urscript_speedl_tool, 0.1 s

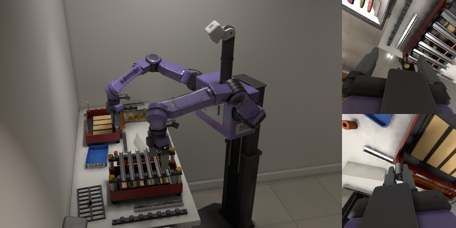R -323 960 1748, 0 100 0, -74 0 67, 20. L -57 813 1163, 0 100 0, -49 0 87, 94. Base. Camera 1975, 0 46 89, 100 1 0

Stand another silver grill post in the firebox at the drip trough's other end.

speedl(in_tool([0.002, 0.000, 0.048, 0.00, 0.00, 0.00]), a=5) # right
rq_move(216) # right
speedl(in_tool([0.000, 0.000, 0.000, 0.00, 0.00, 0.00]), a=5) # left
rq_move(0) # left
set_base([0.000, 0.000, 0.00])
